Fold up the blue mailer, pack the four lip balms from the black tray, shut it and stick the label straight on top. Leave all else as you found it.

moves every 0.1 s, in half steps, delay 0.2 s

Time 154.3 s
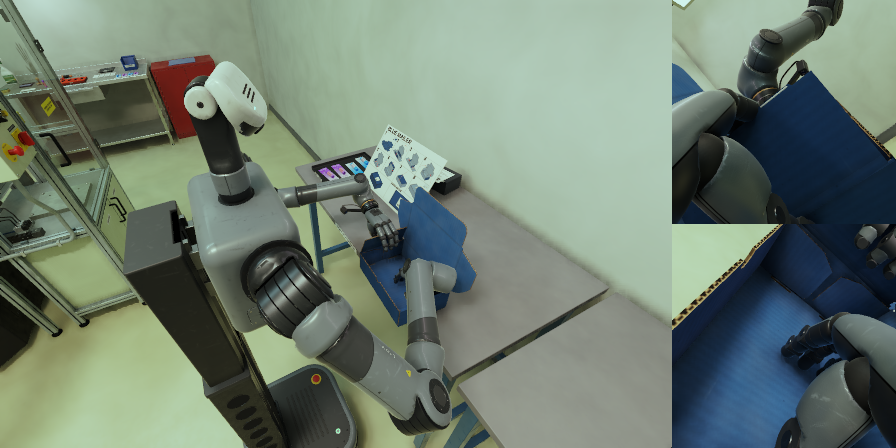C540 R546708409501600503467498595096t517492622i529606623m506607625r482607621e526647304 L529687444522583449468556577065t516494623i528409624m506416624r484417621e428655473

L506538492529502515500e511484516
Rt501500500 L505542495529502515500
L503542497529500513500
R499520496 L503540497526500511500t501486501r500501500
L504536499522500510500t501483501i499507501m500501500
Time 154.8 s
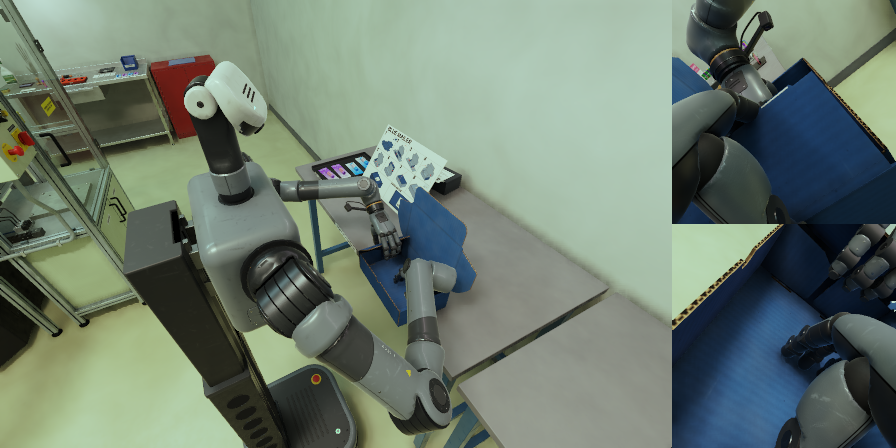C540 R546708409501600503467498594096t517492622i529606623m506607624r482607621e526647304 L529692443510597478463524590069t516500623i527411624m506417624r484418621e431649479

L502534501517500510500t502481500r500501500
Rm500496502 L501534502515502508500t502480500i499507500r500501500
L499536504510502507500t501480500i499509500m500501500r500502500
L499536504507500504500t501480500
L499538504503500503500t501479500i499509501m500502500r500502500
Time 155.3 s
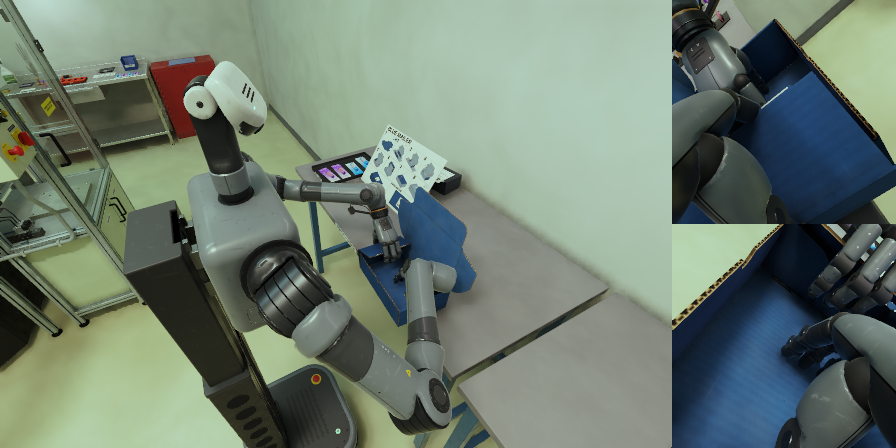C540 R546708409501600503467498594096t517492622i529606623m506607624r482607621e526647304 L529697443501600500462500592067t516499623i527413624m506418624r484419621e435647480

Rt502500500 L499540504501500504500
L499542504499500504500t501477500i499510501r500502500
L499542502499502504500t501475499i499511500r500502500
L500540500
Lt502473499i499511500m500501499r500502500
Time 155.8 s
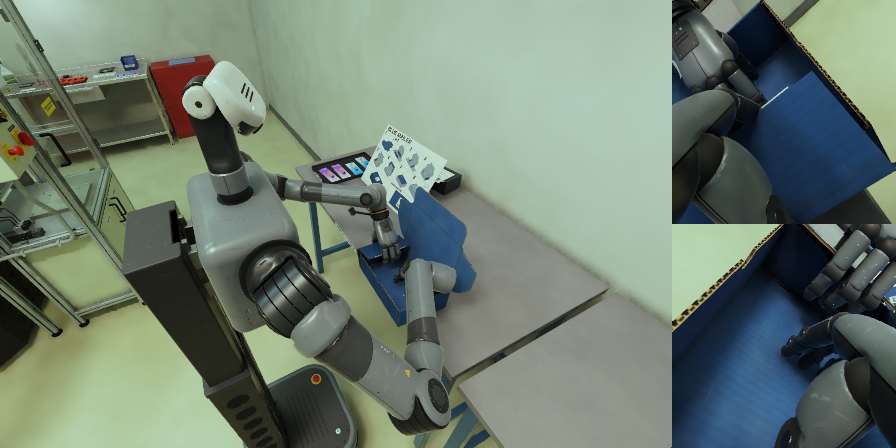C540 R546708409501600503467498595096t518492622i529606623m506607625r482607621e526647304 L528698445499600509461491592066t516499623i527414624m506419624r484420621e437646480

R501520496 L503536495t502472499m500502499
hold
Rm500496501 Lt502470498i499511500r500501500
Lt502469498i499512500m500501500r500500499
Lt502468498i499512500r500500499
Lt502467498i499512500m500501500
Lt502466497i499513500m500501500r500501501
Rt500500501 Lt502464497m500501500r500502501
hold
Lt502462496i499514500m500501500r500501500
Lt502461496m500501500r500498500
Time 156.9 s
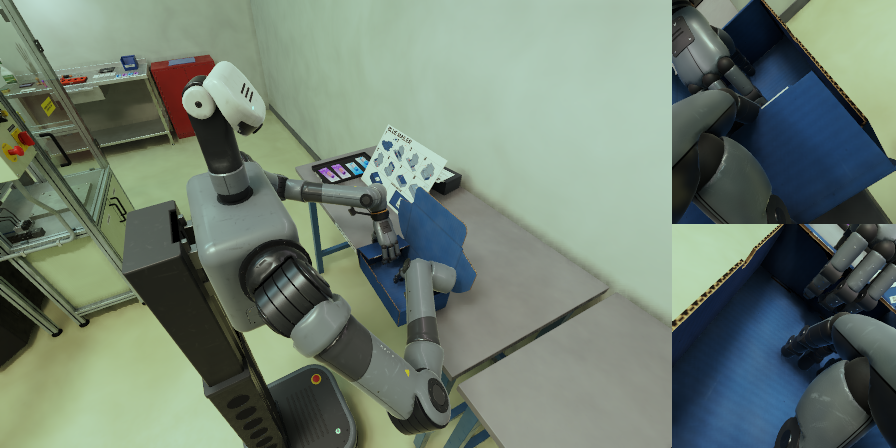C540 R546708409501600503467498595096t518492622i529606623m506607624r482607621e526647304 L528699446498599510461490592062t517498623i527418624m506423623r485422621e437646480

hold
Lt503459495i499515499m500501500r500501500
R501520496 L503536495t503458495i499516499m500502500r500504500
hold
Lt503456493i499516499r500501500
Lr500498500
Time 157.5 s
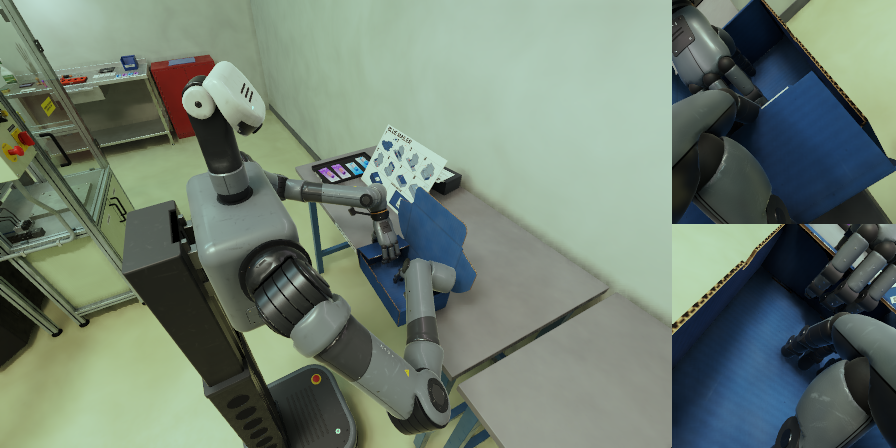C540 R546708409501600503467498595096t517492623i529606623m506607624r482607621e526647304 L528699446498599510461490592060t516498623i527419623m506425623r485422621e437646481

Lt503455493i499517499m500501500
Lt503454492m500501499r500501500
Rm500497502 Lr500504500
hold
Lr500501500
Lr500498500
hold
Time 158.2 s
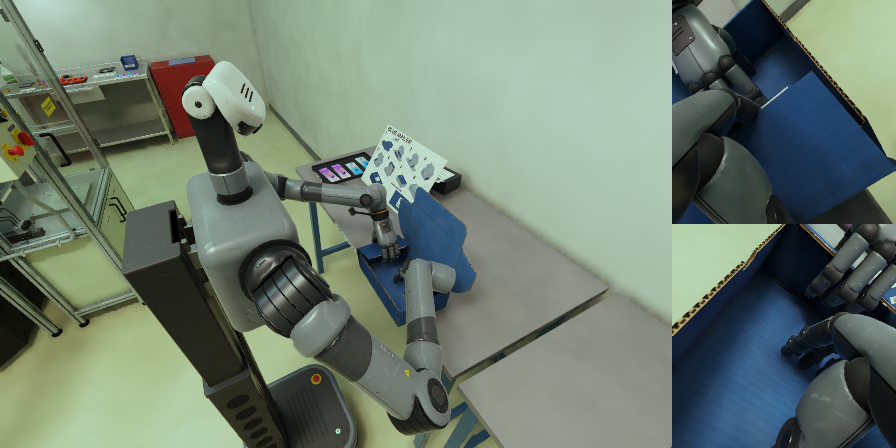C540 R546708409501600503467498595096t517492623i529606623m506607625r482607621e526647304 L528699446498599511461490592058t516498623i527420623m506427622r485423621e437646481

Rm500497501 Lr500501500
Lr500505500
hold
Lr500501500
Lr500497500
hold
Rm500498501 Lr500501500
